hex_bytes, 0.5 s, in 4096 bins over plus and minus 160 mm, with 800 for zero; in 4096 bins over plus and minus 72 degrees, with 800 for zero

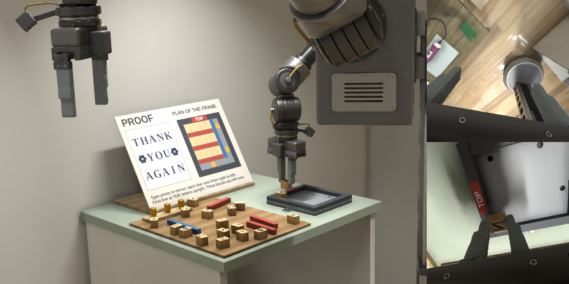R 194 549 2032, -1 100 1, 68 1 -74, 27. L -210 164 1119, 0 100 0, 26 0 97, 110. Camera 621, -1 21 98, 100 4 0

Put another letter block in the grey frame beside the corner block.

8027FF882800800800FFF7FF7FF800800800800000
